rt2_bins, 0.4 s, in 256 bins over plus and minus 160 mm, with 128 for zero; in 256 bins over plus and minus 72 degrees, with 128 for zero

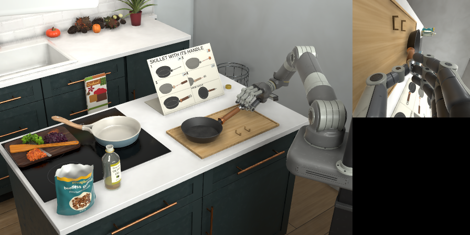R 505 -371 995, 44 86 -26, 11 23 97, 3, tips 0 -13 173, 30 12 176, 0 14 177, -30 12 176. Base. Camera -102 1642 2099, 38 -78 -49, -90 -44 0

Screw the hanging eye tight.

0 128 128 127 159 196 118 246 128 125 130 128 129 129 128 129 129 128 129 129 128 128 128
